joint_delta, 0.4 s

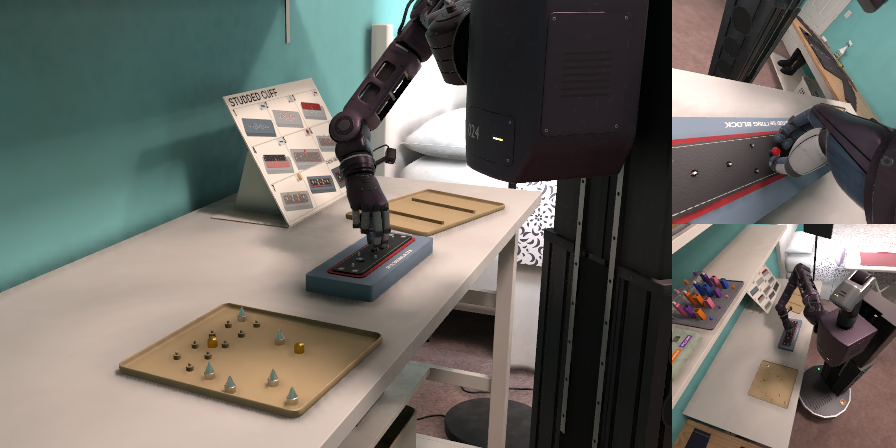R joints 64 115 -116 115 128 -50 -124, 121 -377 56, 0 0 -100, 1 100 0, 19, tips 13 23 105, 20 55 106, 5 55 106, -8 34 55, -18 33 49. Torso joints 694. Base. Camera 625 892 475, -31 -91 -27, -95 32 0

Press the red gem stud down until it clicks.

R491508519514491492519499t500500500i500500500m500500500r500500500l500500500
